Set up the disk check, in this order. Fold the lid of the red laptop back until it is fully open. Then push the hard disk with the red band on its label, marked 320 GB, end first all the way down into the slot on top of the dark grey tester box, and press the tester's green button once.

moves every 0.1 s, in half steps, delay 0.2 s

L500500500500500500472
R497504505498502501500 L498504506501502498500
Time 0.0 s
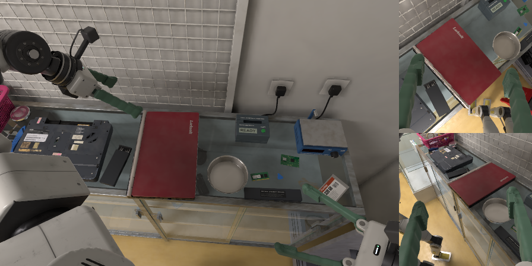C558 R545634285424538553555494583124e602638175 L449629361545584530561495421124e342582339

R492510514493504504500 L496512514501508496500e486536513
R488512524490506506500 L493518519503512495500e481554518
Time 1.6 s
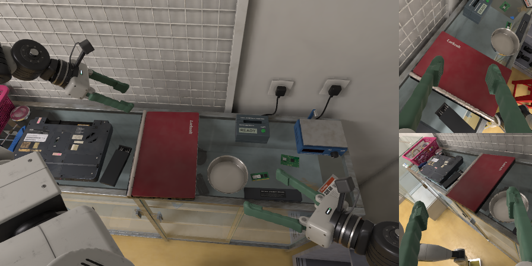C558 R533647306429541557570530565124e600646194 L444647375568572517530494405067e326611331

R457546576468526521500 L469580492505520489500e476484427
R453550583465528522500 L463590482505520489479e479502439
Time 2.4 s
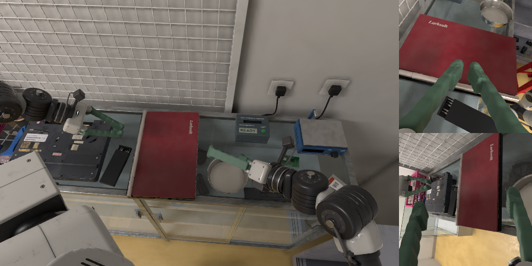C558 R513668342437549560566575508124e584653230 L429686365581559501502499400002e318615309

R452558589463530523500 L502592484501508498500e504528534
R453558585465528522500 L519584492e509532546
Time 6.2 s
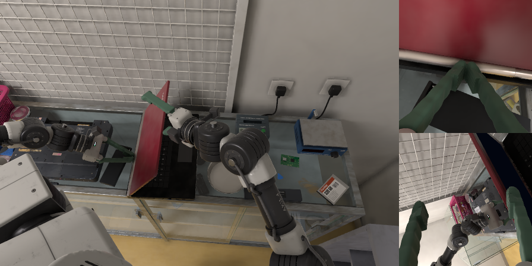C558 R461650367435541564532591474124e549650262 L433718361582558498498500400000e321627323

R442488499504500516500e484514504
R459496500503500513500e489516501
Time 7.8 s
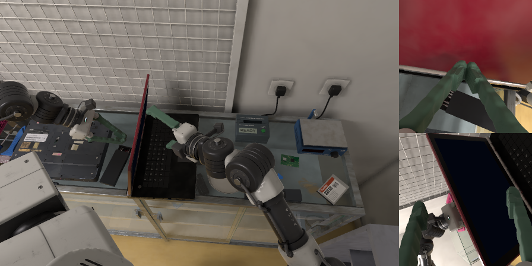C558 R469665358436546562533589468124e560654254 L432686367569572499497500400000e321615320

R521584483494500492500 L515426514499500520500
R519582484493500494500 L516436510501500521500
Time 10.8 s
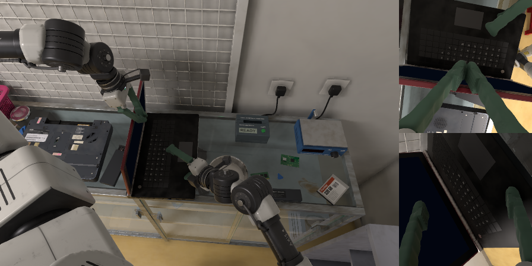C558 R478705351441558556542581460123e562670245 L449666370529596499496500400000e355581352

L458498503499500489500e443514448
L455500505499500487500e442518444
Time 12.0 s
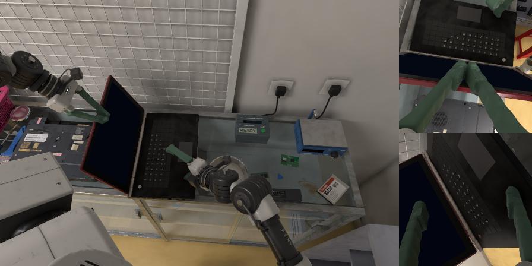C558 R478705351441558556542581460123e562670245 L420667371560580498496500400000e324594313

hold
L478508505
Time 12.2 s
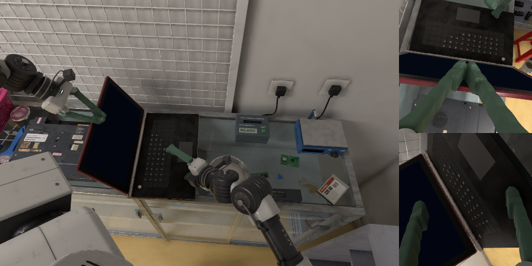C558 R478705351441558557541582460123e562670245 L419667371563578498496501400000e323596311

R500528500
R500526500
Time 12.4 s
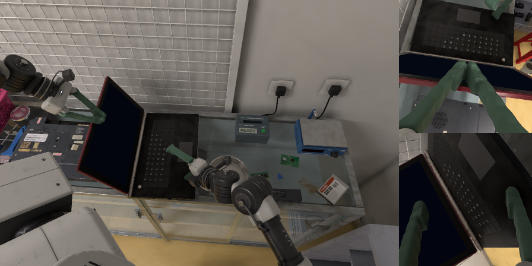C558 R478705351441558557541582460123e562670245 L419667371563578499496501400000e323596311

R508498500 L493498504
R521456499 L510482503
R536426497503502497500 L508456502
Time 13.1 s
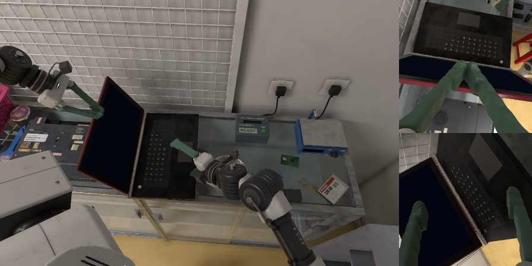C558 R487692349445560558545580460123e570660244 L418657371562578499497501400000e323593307

R599504476498512468497 L431494494500494484500e473570454
R602508473498512468500 L430502492500494484500e477574455
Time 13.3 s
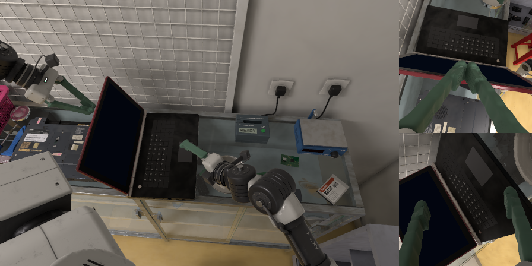C558 R497691346454565560550575458116e575656241 L412653370565576500499501400000e320599302

R605506472500514469496 L430504490500494485500e483568461
R605508470498514468500 L433504489498494485500e488562468
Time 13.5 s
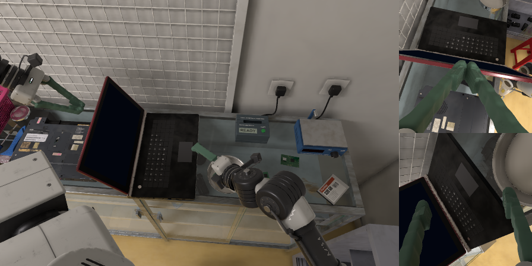C558 R508691344465570562557569455113e579651237 L404652370570571502501501400000e317607296

R604504473498514468497 L432502491498496485500e492546469
R602506473498514468500 L450504495501498490500e497522479
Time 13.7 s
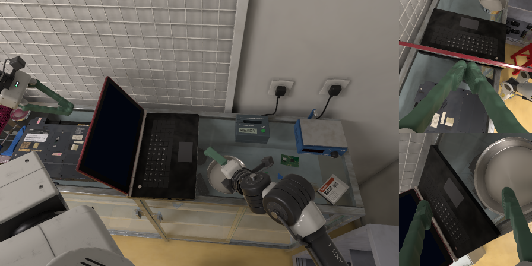C558 R520692340476574563562562452109e582648234 L396653369575566503504501400000e316614292

R603508471498514468497 L478504498
R604504473498512468500e523458475
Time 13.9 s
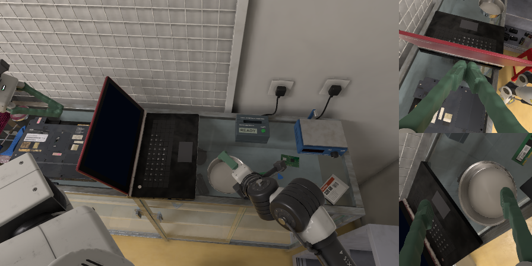C558 R531692337488576564566554448106e585645231 L389653368579562504506500400000e316618289

R605508472498512468496e523446475
R607504472498514467500e518452478
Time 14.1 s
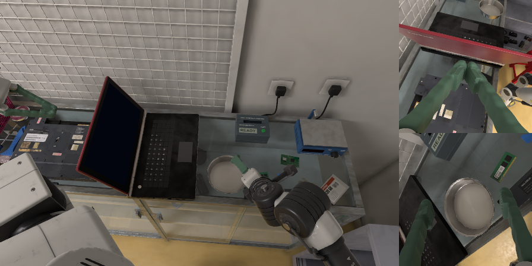C558 R542693334501577564569546444103e588641228 L388653368579561505505501400000e316617289

R603504471498514468497e514464479
R601504471500514469500e511468480
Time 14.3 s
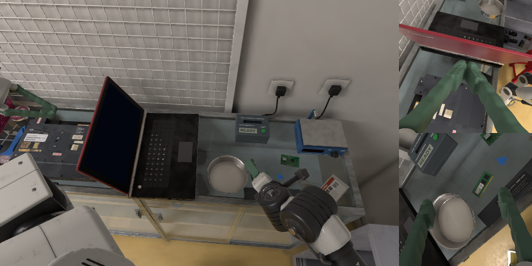C558 R554693331513576563572537441099e590635225 L388653367579561505505501400000e316617289

R605504470500514469496
R605506470498514468500
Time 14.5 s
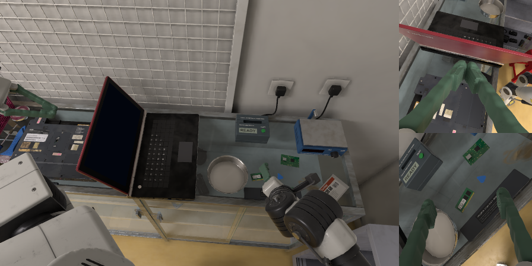C558 R565694328525574562573528437096e592632223 L388653368579562505505501400000e316617289

R605504472498514467497
R598506474500514469500
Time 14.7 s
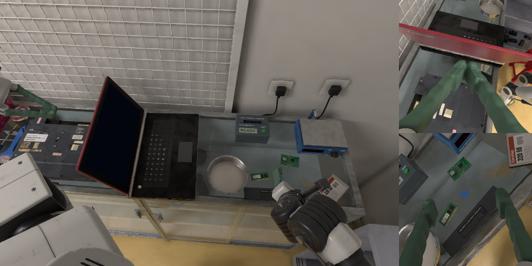C558 R576694325537571561572520434092e593631220 L388653368579562505505501400000e316617289

R593510477499512471500
R582524486500510477500e506510485
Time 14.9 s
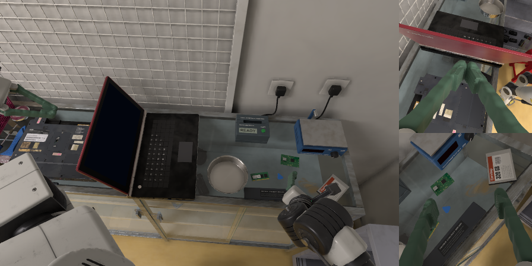C558 R588694322548566558571511430089e594631218 L388653367579562505505501400000e316617289

R567542497500508484500
R551556509
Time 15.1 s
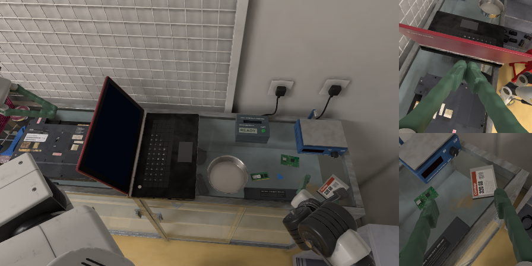C558 R598696319557561556568503427089e595632216 L388653368579562505505501400000e316617289

R534568519
R520552518501500498500
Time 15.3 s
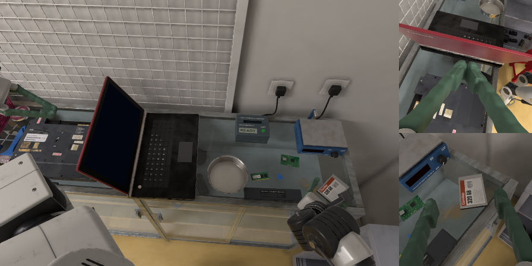C558 R604701320561558554566500425089e595635216 L388653367579562505505501400000e316617289

R506524508
hold
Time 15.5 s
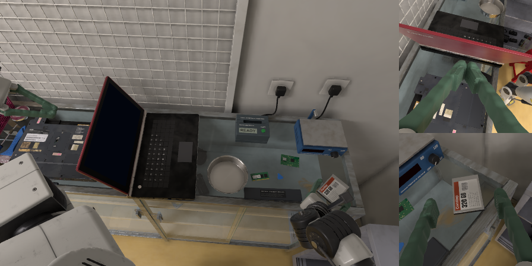C558 R608708322562558554566500425089e595638216 L388653368579562505505501400000e316617289

hold
hold
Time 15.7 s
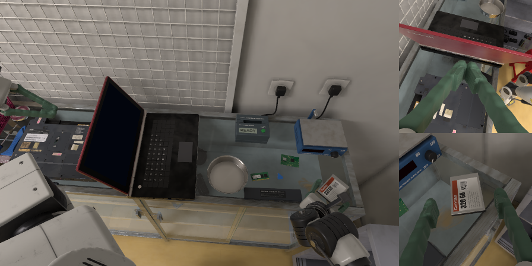C558 R608710322562557554566499425089e595638216 L388653368579562505505501400000e316617289

hold
R508522508
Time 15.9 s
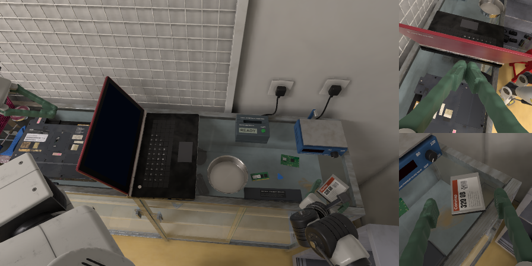C558 R608709322562557554566499425089e595638216 L388653367579562505505501400000e316617289

R516542517499500502500
R516546517
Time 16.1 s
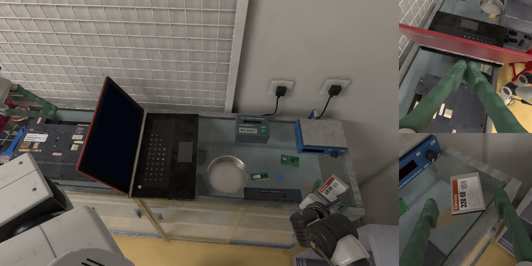C558 R608710323562557554566500425089e594638216 L388653368579562505505501400000e316617289

R513538514e493506511
R510532509e496504509
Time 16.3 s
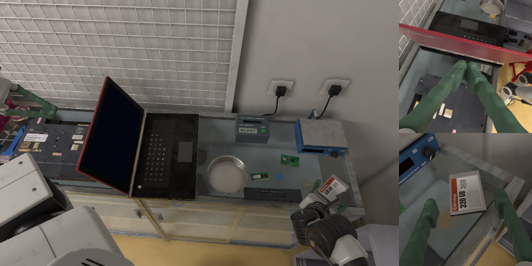C558 R610715324562558554566500425089e594640218 L388653368579562505505501400000e316617289

R507522506
R501514502
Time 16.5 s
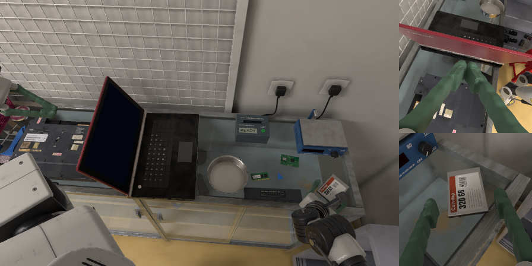C558 R612719326562558554566500425089e593641219 L388653368579562505505501400000e316617289

hold
hold
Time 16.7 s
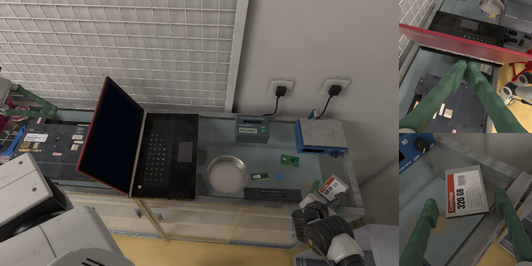C558 R612721326561558554566500425089e593641219 L388653368579562505505501400000e316617289

R500502500500500500490
R500502500500500500490
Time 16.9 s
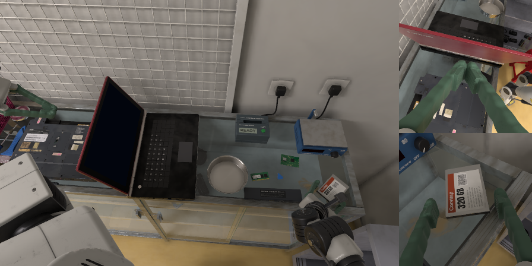C558 R612721326561558554566500425089e593641219 L388653367579562505505501400000e316617289

R500502500500500500490
R500502500500500500487
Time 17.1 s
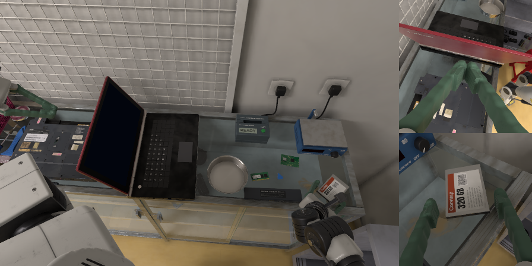C558 R612721326561557554566500425082e593641219 L388653367579562505505501400000e316617289

hold
hold
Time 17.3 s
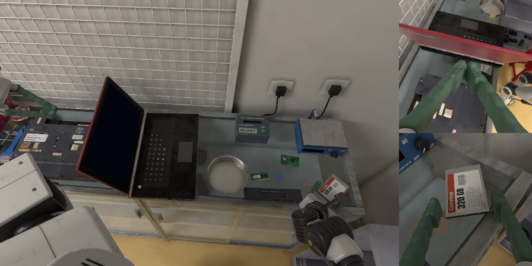C558 R612721326561557554566500425079e593641219 L388653367579562505505501400000e316617289

hold
hold
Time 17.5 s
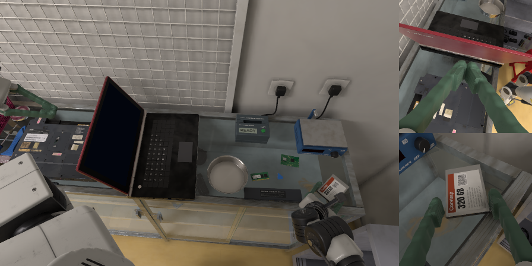C558 R612721326562557554566500425070e593641219 L388653367579562505505501400000e316617289

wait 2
R505480505
R510456509
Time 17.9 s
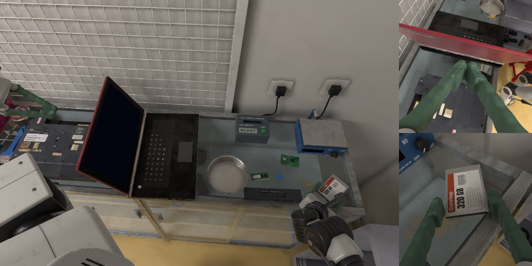C558 R612721326562557554566500425070e593641219 L388653367579562505505501400000e316617289

R513440512502500499500
R513440512505500495500
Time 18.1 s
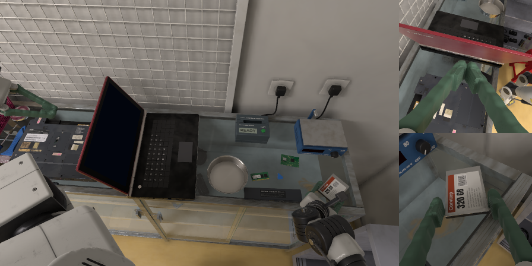C558 R613717327561557554566500425070e593639219 L388653368579562505505501400000e316617289

R515440514511500488500
R516440519514498485500
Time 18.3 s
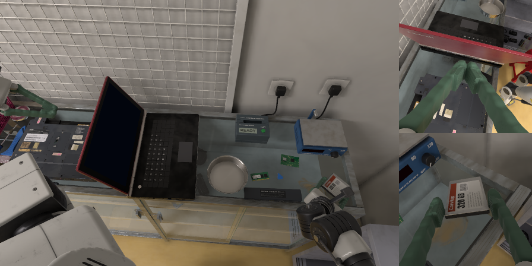C558 R615710329562556555566500425070e594637218 L388653368579562505505501400000e316617289

R503450521516490486500e506462491
R490458524520482487500e507450487
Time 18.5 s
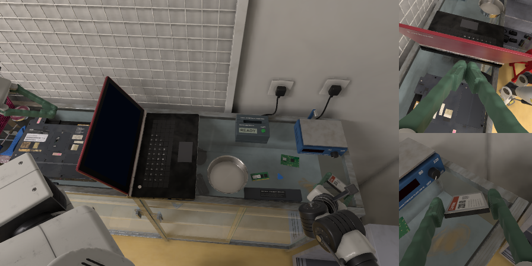C558 R616704330565549558567501426070e594634218 L388653368579562505505501400000e316617289

R478468521520476487500
R472472522520474489500
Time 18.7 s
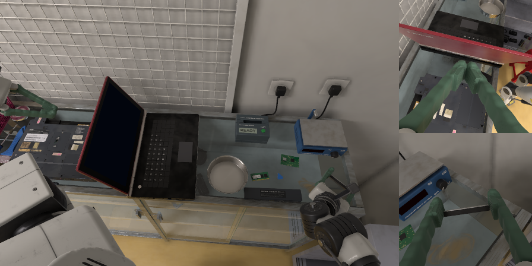C558 R615699333563542566571502430070e595629217 L388653368579562505505501400000e316617289

R466478520519472491500
R465478522519470492500e500486500
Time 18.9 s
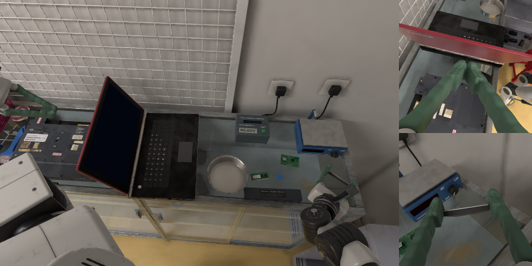C558 R612696335558534574578504437070e595625216 L388653367579562505505501400000e316617289

R465478522519468492500e504508493
R466476520519470491500e505526489
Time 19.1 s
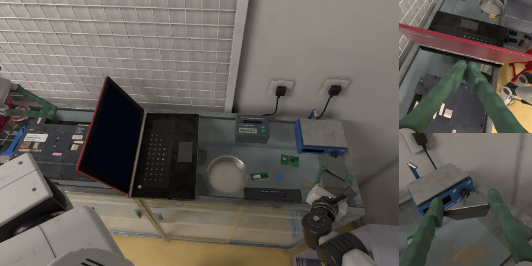C558 R608694338550528582584505447070e595622216 L388653368579562504505501400000e316617289

R464476519519470491500e505538489
R463476521519470491500e505544487
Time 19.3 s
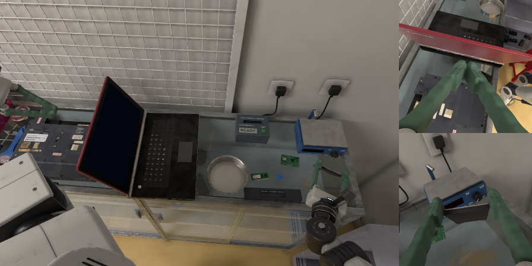C558 R605692340541521589590505457070e595625215 L388653368579562505505501400000e316617289

R463478521519470491500e504550486
R464478519521468491500e502550486
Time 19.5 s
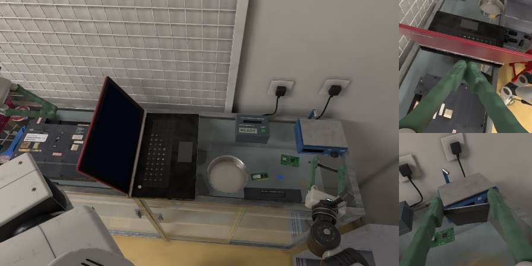C558 R601689342532513594594505467070e596629214 L388653367579562505505501400000e316617289

R466476520521468491500e501550490
R467482516517472492500e498548493
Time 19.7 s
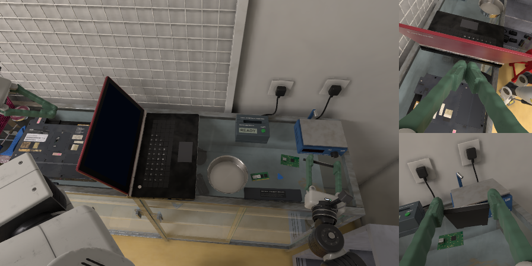C558 R597686345521505598598503479070e596634212 L388653368579562505505501400000e316617289

R479486509512484495500e497530495
hold
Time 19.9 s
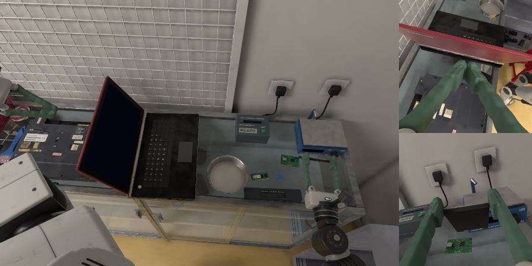C558 R593685346510499599599501490070e596639211 L388653368579562505505501400000e316617289

hold
hold
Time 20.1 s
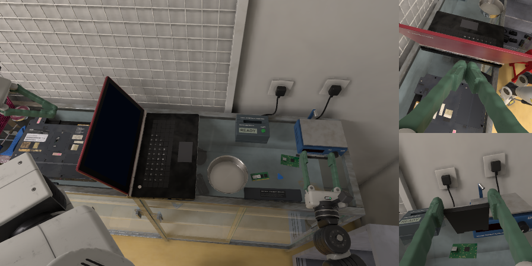C558 R592684347508497600600500492070e596641211 L388653368579562504505501400000e316617289

R500500500500500500490
R500500500500500500490
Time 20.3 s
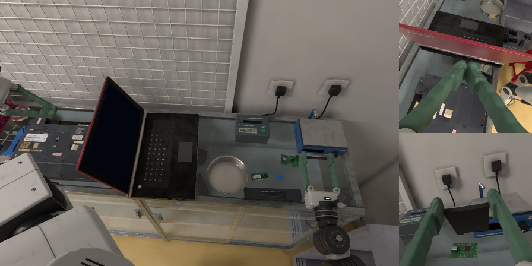C558 R592684347508496600600500492070e596641211 L388653368579562505505501400000e316617289

R500500500500500500490
hold
hold
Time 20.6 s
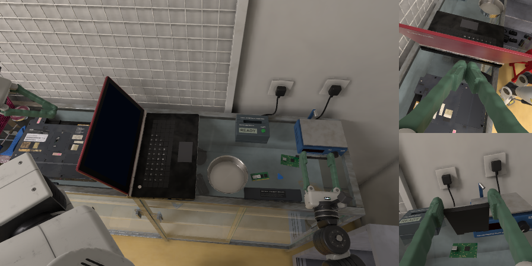C558 R592684347508496600600500492069e596641211 L388653368579562505505501400000e316617289

hold
hold
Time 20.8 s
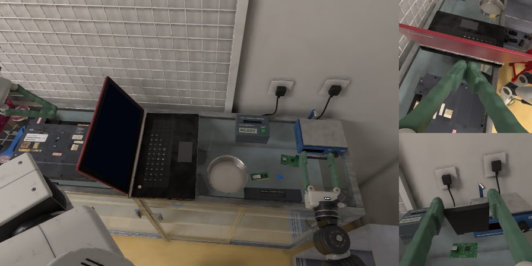C558 R592684347508496600600500492069e596641211 L388653368579562505505501400000e316617289

Re503514488
Re504530478
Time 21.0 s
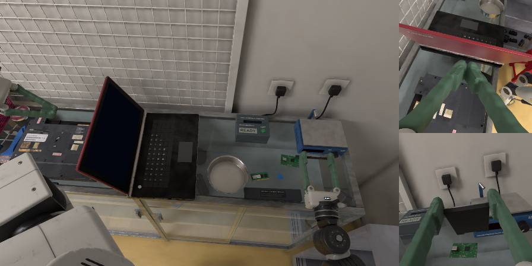C558 R592684347508496600600500492069e596641211 L388653368579562505505501400000e316617289

Re503536474
R500498500e500534475
